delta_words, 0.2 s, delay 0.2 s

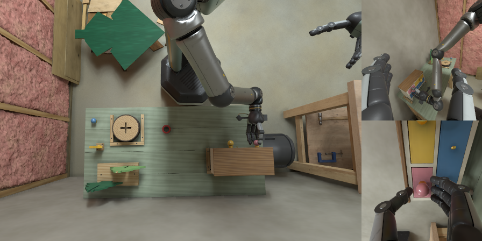R 378 1040 7, 2 0 -100, -7 100 0, 38, tips 0 -29 145, 23 26 146, 0 27 146, -23 27 146. L 483 632 303, -80 7 -60, -56 32 77, 126, tips 0 76 145, 23 -74 147, 0 -74 147, -23 -74 147. Base. Camera 1190, 0 99 10, 100 0 0

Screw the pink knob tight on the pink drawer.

R down 1 away 1 tipnear 1 tipleft 51 close 4t500503500i500497500m500497500r500497500 L right 0 tipaway 0 B500500500
